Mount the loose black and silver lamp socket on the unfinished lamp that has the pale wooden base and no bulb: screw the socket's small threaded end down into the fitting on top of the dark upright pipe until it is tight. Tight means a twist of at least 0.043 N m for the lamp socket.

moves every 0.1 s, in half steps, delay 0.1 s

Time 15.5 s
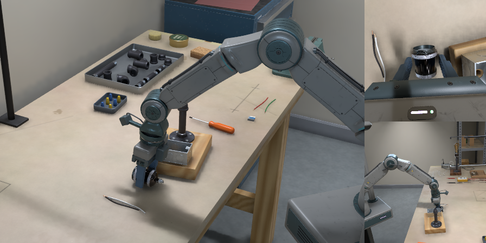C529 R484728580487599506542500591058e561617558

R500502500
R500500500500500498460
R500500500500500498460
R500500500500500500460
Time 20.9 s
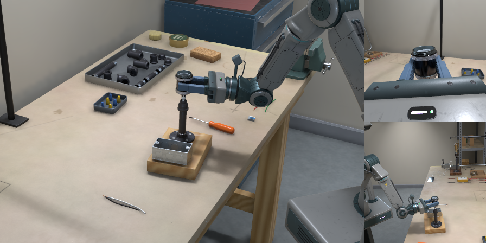C529 R504675626400491499499499600040e596605593

R500504500
R500500500
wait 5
R500500500500502500500
R500500502500512500500
R502502504500522500500
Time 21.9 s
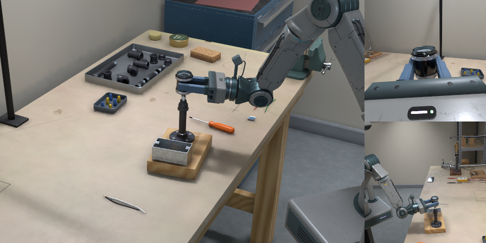C529 R504675626400491501501499600040e596605593

R502502504500530500500
R502502504500536500500
R501504506500540500500
R502502504498540500500
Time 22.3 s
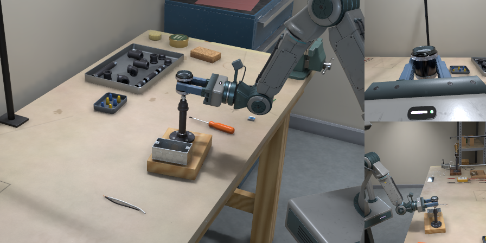C529 R504675627403491523524499597040e595603589

R504502504498538500500
R504502504500538498500
R504502504500540500500
R506502505498540500500
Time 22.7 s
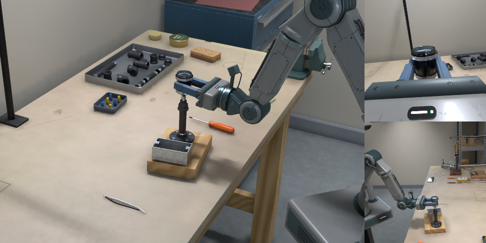C529 R505675628414491550550499587040e592601583

R506502505498540500500
R506502503500538500500
R506502503498532500500
R506502501498526500500
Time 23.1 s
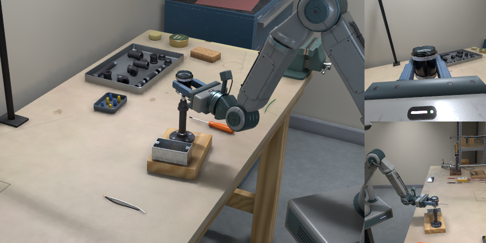C529 R505675629431491572572499569040e586602577

R504502500
hold
hold
R502498498
